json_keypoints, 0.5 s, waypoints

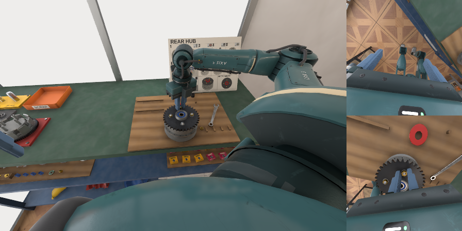R 399 -327 113, 0 0 -100, -8 -100 0, 18. L 377 177 261, 0 0 -100, 0 -100 0, 110. Base. Head -38 47. Camera 92 -49 490, 54 -42 -73, -61 -79 0
{"right": {"points": [398.4, -327.1, 233.1, 400.2, -307.8, 113.2, 397.2, -345.6, 113.1]}, "left": {"points": [377.4, 176.9, 381.0, 377.5, 111.8, 261.0, 377.3, 241.8, 260.9]}, "base": [0.0, 0.0, 0.000], "head": [-0.662, 0.814]}

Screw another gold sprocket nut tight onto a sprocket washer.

{"right": {"points": [398.5, -327.1, 232.9, 400.1, -316.8, 112.9, 397.5, -336.6, 112.9]}, "left": {"points": [377.4, 176.8, 380.9, 377.5, 111.8, 261.0, 377.3, 241.8, 260.9]}, "base": [-0.2, 0.0, 0.000], "head": [-0.659, 0.813]}
